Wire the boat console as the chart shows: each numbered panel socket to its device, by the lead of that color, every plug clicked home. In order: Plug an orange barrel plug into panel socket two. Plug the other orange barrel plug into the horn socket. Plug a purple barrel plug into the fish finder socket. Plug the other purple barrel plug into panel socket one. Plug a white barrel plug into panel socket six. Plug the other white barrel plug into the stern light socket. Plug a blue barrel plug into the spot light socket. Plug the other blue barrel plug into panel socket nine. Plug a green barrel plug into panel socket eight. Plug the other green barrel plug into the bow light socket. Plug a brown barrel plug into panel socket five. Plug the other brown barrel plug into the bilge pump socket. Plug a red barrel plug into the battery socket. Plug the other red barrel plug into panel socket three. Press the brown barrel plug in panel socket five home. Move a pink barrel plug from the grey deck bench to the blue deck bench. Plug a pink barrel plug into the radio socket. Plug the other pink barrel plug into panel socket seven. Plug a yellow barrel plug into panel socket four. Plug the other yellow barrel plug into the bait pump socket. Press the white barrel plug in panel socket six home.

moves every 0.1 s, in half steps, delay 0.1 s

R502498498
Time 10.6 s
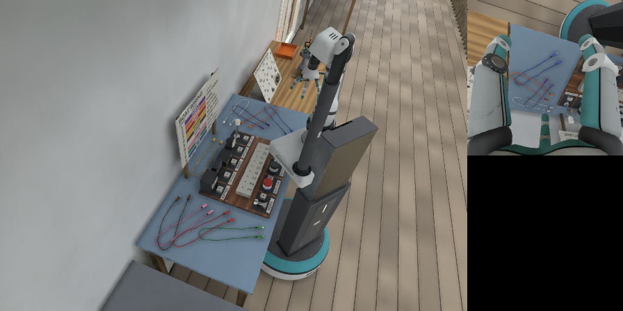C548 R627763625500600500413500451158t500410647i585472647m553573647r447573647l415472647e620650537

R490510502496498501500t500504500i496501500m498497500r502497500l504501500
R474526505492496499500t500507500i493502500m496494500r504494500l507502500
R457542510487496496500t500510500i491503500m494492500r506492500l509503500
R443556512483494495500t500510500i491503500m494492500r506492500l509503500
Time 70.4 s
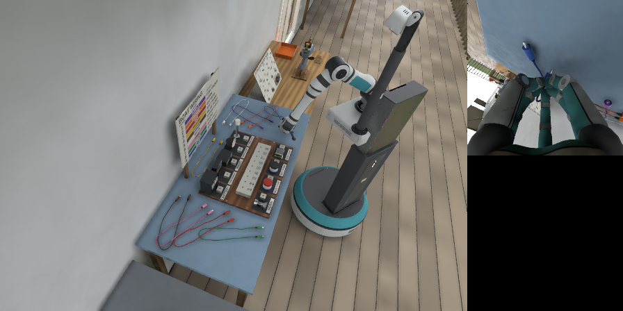C548 R606834616513571570411478539008t500488646i510497645m506509645r493511646l489496646e645700582

R502498500
R502500500502500500500
R501508492514500497500
R499518484526500495500
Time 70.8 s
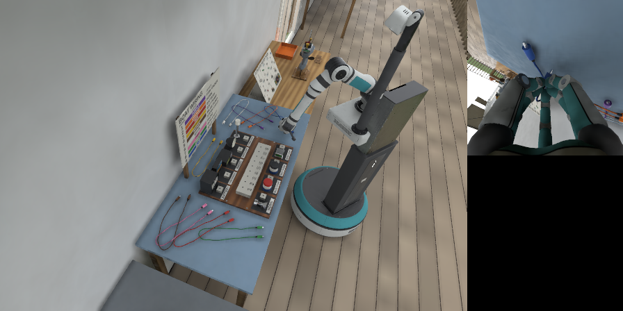C548 R606834616514569571411478539008t500488646i510497645m506509645r493511646l489496646e645700582

R500520480514500497500
R503516481494500501500
R503504485469500508500
R504498489449500511500
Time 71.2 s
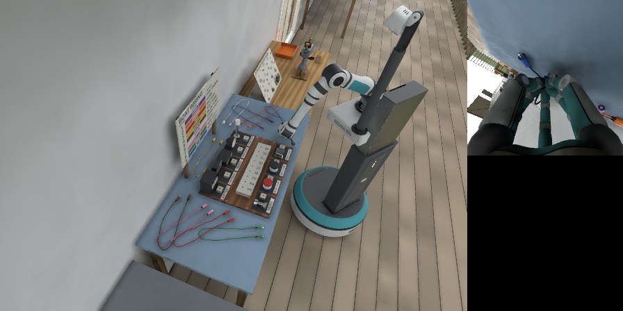C548 R605838612514566574410477538010t500488646i510497645m505509645r490513648l484497648e642707577

R504494497443500510500
R505496503441502511500
R506498509441502511500
R506500513443500510500
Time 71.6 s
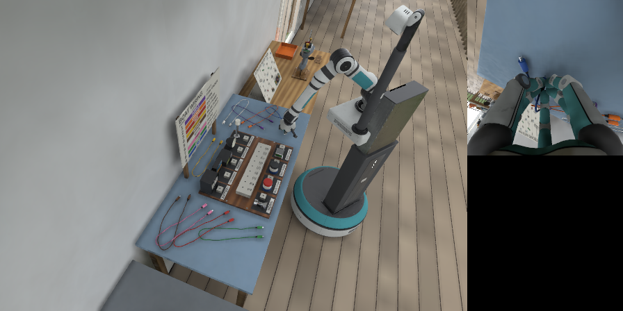C548 R605835610507593537412488546009t500488645i510497645m504509645r490514647l485496647e652689592

R506502513449500509500t500504498i495501497m498495497r507490495l510503495
R506504513455500508500r505492496
R506504513459500508500i494502497m498496497
R506504513461500507500
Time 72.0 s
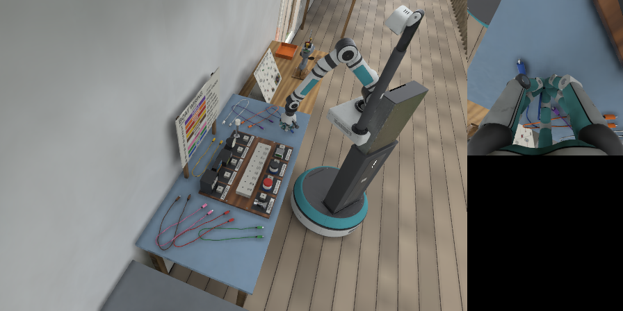C548 R606834611502600508412498548006t500489645i510496645m505508645r494511645l490494645e656684601

R506506513461500509500m498497498
R506506511467500508500
R506508509492500501500
R503508504514500497500
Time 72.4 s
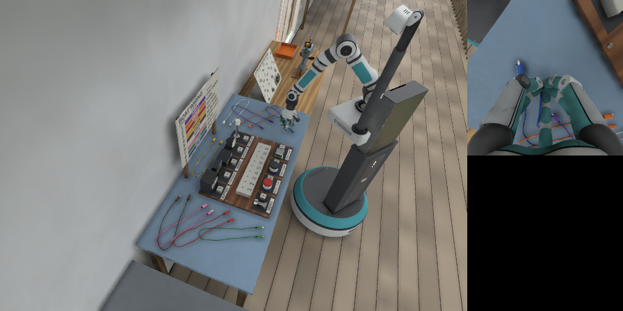C548 R606834613497599485412505548006t500489645i510496645m506508645r495511645l490494645e658684611

R504508499514500497500
R504508499
hold
R504508501500500500500t500500501i500500501m501501502r499498501l500502501
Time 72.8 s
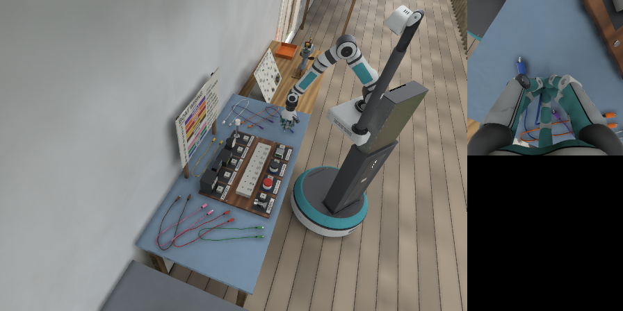C548 R606834613499600493412502548006t500489645i510496645m506508645r495511645l490495645e658684609

Rt500501500i498501499m499500500r499498500l501502500
Rt500504498i493503496m496496497r502494497l505504497
Rt500505497m495495496l506504497
R504508499
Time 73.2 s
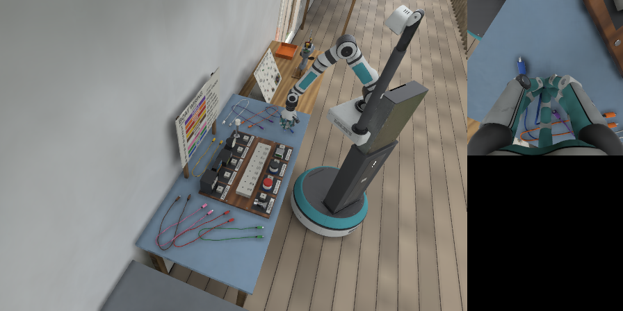C548 R606834614499600493412502548006t500489646i510496646m506508645r495510645l490495645e658684608

Rr502494497
Rt500512493i482506488m489486489r509484489l516507489
Rt500522484i469510474m481475475r517473475l529512475
R504506499t500529476i462513461m477469462r522467462l537514462
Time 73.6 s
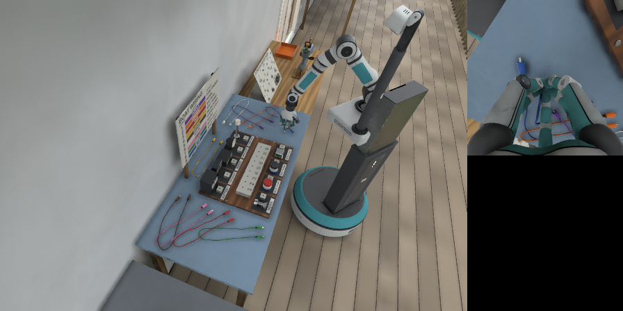C548 R606834614499600493412502548003t500490645i509497645m505507645r495510645l491495645e658684608

Rm478470463r522469464l536512464
Rt500496503i502499502m502502503r499504503l496498504
Rt500499503i499500502m501500503r501501503l499499504
Rm500499502
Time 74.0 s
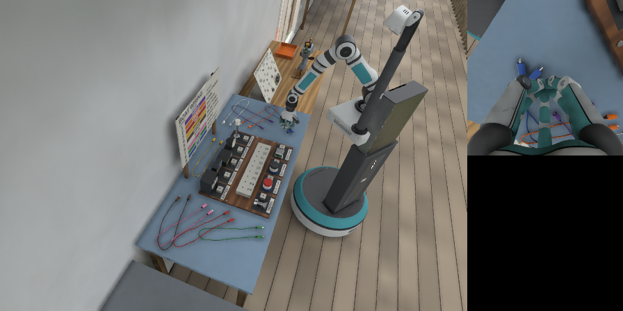C548 R606835613499600493412502548005t500490646i510497646m505508646r493509646l491497645e657684609

Rt500505500i493502502m497494502r504496500l505502501
Rt500507499i492503501m496493501r505493501l508502501
Rt500507497i488504497m494490498r508490499l511503499
Rt500508496i487504495m493489495r507491494l510503495
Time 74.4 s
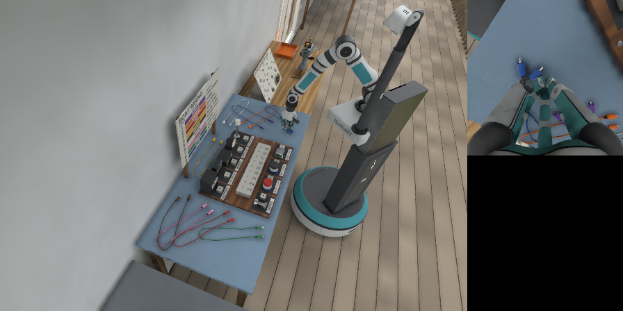C548 R606835614499600493412502548006t500489649i509497652m505508652r493509652l491497651e658684609

R502496500t500509495i488504494m493489494l511503494
Rr506492492l510504495
R502496500t500508496m493491495
Ri490504495
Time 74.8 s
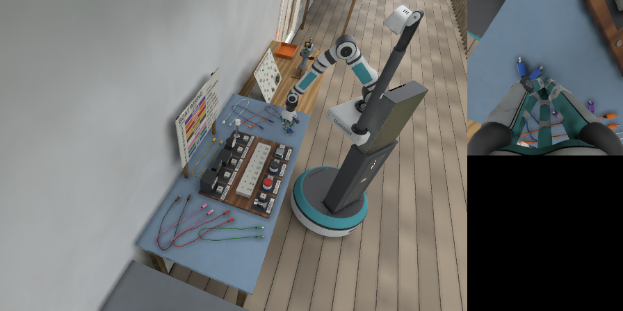C548 R606834614499600493412502548004t500489649i509497651m504507651r493509650l492498651e658684609

Rr506491494l509504496
Rm493491495l509504495
Rt500507496r506491494
Rm493491494
Ri491505495l508504495
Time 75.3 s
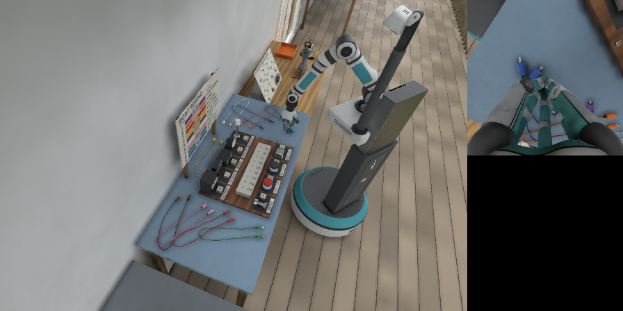C548 R606834614499600493412502548004t500489649i509497651m503507651r492509650l492498651e658684609

Rm493491494r507491494
R502494500m492491494
R502490500t500506496i491504496l508504496
R504482499i492504495m492491494
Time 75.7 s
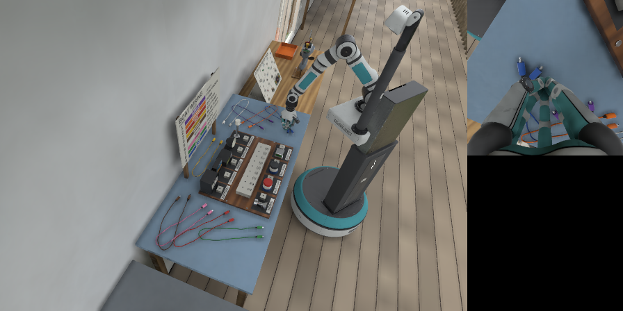C548 R606834614499600493412502548004t500490648i509497651m503507651r492509649l492498650e658684609

R504472499l507504496
R502476500
R502488500i493504495
Rm493491494r506491494
